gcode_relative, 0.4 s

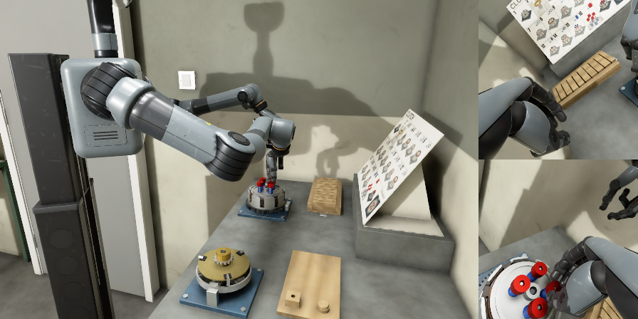R 553 53 121, 0 0 -100, 21 98 0, 14, tips 17 32 123, 25 63 124, 6 63 124, -13 40 63. L 625 254 205, 0 1 -100, -86 51 0, 13, tips 17 -32 124, 25 -62 124, 6 -61 124, -13 -40 66. Base. Camera 194 -963 524, 22 93 -30, 97 -23 -1

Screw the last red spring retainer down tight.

T1 G91 G1 X-0.4 Y1.5 Z-0.9 A-0.4 B0.4 C-42.2 S0.2
T1 M100 (thumb) 0.3 0.1 0.5
T1 M100 (index) -0.2 -0.9 -0.3
T1 M100 (middle) 0.0 -1.0 -0.7
T1 M100 (ring) -0.1 0.0 -2.3
T2 G91 G1 X0.0 Y0.0 Z0.0 A0.0 B0.0 C0.0 S12.9
